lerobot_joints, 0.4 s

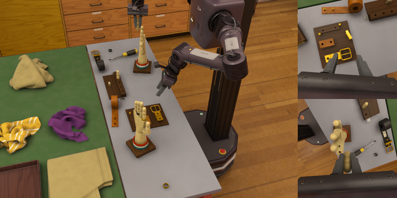R joints 141 49 -125 125 -76 28 90, 393 -210 289, 1 0 -100, 94 -34 1, 15. L joints 103 74 -119 139 -56 -27 -52, 391 205 145, 41 -14 -90, -33 -95 0, 46. Torso joints 739. Camera 808 1482 1295, -20 -71 -67, -96 27 1
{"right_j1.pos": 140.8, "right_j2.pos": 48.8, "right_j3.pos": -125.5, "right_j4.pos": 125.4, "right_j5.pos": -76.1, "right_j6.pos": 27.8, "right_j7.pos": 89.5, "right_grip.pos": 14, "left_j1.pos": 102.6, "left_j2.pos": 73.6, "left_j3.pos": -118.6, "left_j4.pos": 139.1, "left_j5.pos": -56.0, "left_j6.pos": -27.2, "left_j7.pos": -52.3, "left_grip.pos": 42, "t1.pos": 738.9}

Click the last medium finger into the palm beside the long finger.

{"right_j1.pos": 139.6, "right_j2.pos": 48.0, "right_j3.pos": -124.5, "right_j4.pos": 130.0, "right_j5.pos": -73.4, "right_j6.pos": 26.8, "right_j7.pos": 96.6, "right_grip.pos": 0, "left_j1.pos": 102.5, "left_j2.pos": 73.5, "left_j3.pos": -118.6, "left_j4.pos": 139.0, "left_j5.pos": -55.9, "left_j6.pos": -27.2, "left_j7.pos": -52.3, "left_grip.pos": 42, "t1.pos": 739.5}
